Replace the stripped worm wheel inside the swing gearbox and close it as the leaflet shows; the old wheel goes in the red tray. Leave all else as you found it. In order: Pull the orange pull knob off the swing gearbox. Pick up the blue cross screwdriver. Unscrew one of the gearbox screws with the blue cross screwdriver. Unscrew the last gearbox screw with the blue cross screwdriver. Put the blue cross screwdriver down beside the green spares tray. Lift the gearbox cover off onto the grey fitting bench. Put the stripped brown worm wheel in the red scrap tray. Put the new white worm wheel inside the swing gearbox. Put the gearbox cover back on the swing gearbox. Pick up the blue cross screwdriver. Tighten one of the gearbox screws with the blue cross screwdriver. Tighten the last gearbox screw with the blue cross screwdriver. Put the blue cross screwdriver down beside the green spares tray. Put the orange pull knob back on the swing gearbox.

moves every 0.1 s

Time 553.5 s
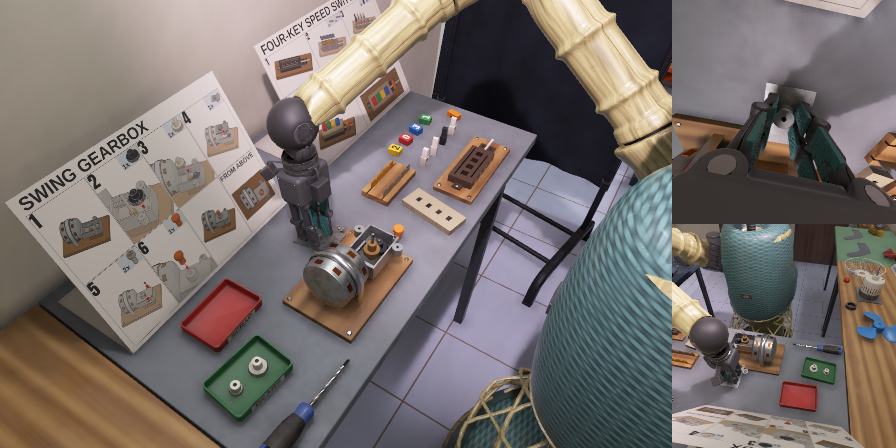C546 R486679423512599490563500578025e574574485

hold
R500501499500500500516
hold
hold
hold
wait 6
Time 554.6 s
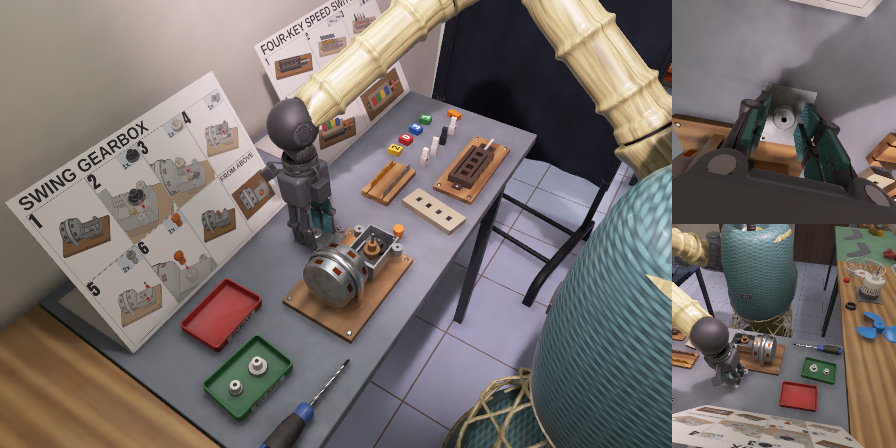C546 R487679423512599490563500578041e574574485

R500491500
R500480500500499500500
R502465498500496501500e511488499
R506454495501490501500e515485500
R513450490501478502500e517485500
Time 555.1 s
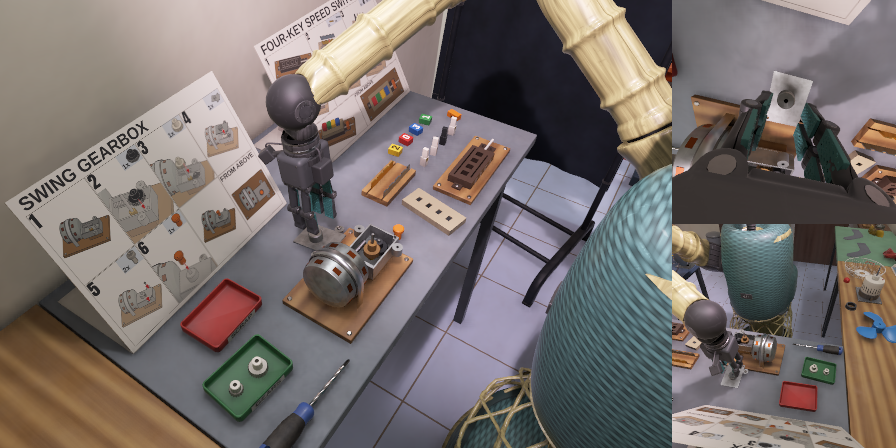C546 R488665422511599492557500582041e579569485

R520453485501466502495e517488501
R523465482501460503500e513493504
R524476481501458503500e510498507
R525486481500457503500e508504510
R525494480499457503497e506509512
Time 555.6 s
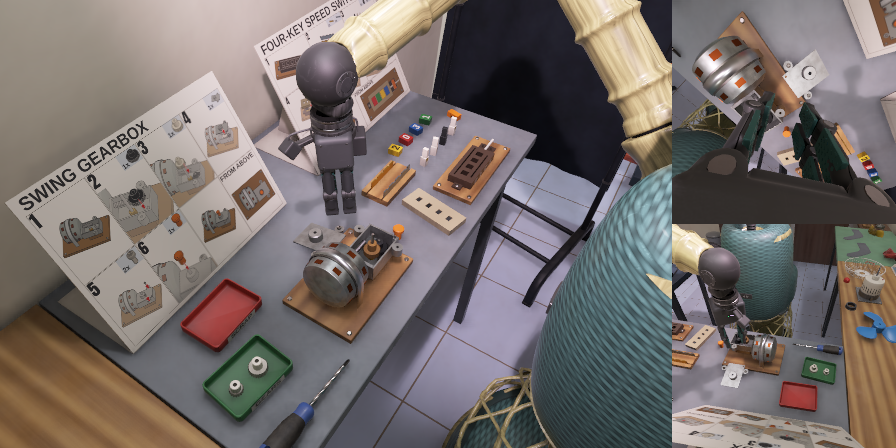C546 R500648413507600501486500599036e586566488

R524500481498458503500e504513515
R524506481498459503500e501516516
R521517483497464502500e497519515
R516525487497472501500e494520513
R509527493499485501500e492517509
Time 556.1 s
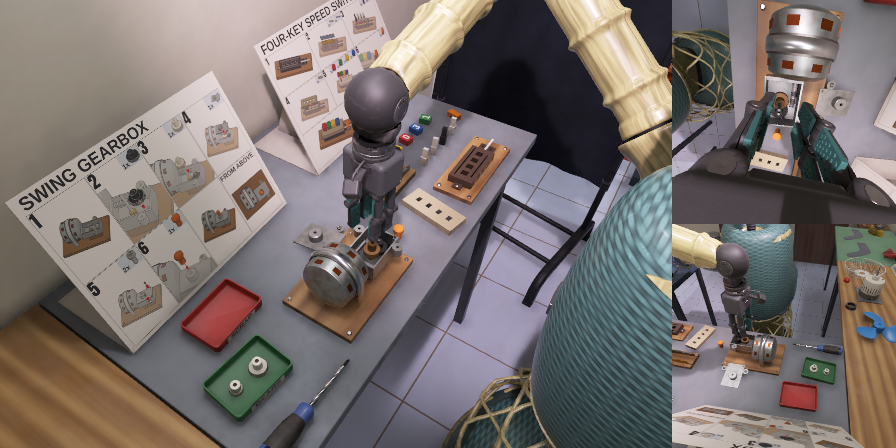C546 R512654404500600500425500566033e586575496

R503522497
R500512499
R500504500499500499500
hold
R500500500500500500500
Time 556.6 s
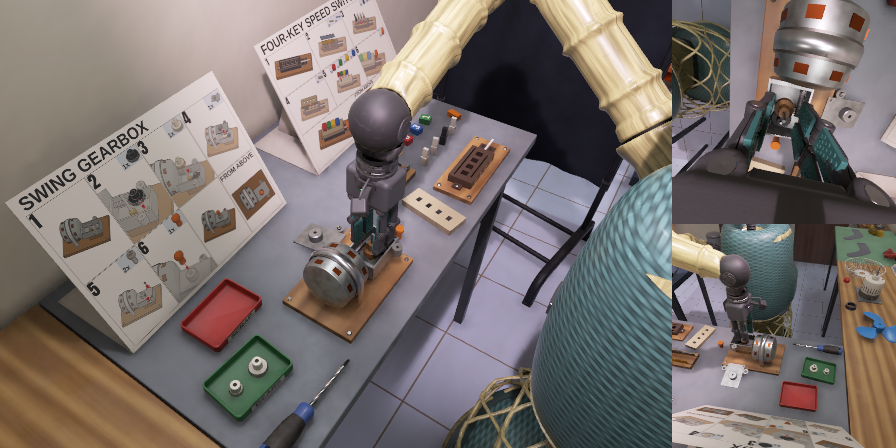C546 R513660403500600500422501563033e584578497

R500501499
R500507499
R500513500
R500510500
R500503500
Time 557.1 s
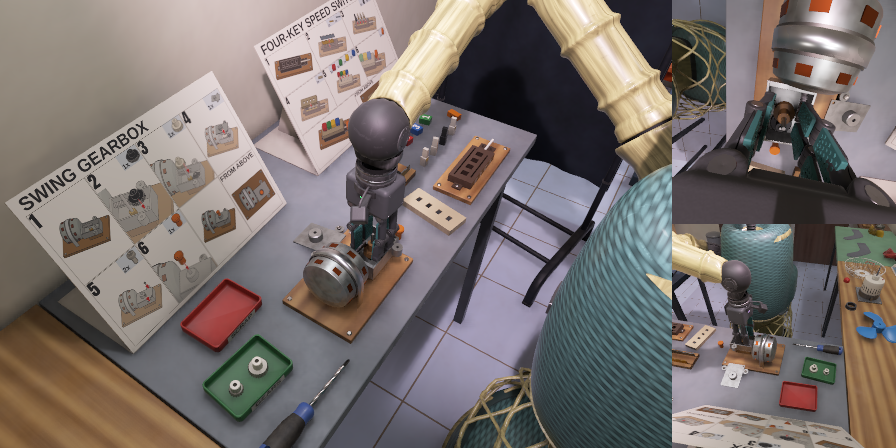C546 R513664403500600500422500563033e583579497

R500500500
R500500500500500500467
hold
hold
hold
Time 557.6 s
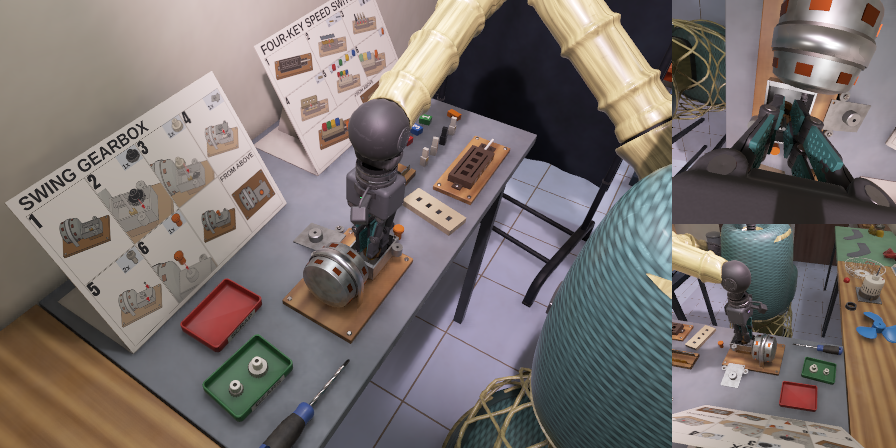C546 R513664403500600500422500563011e583579497

hold
hold
R499486500e504497500
R499473500e508492499
R500467500e510489498
R497466499e508487496
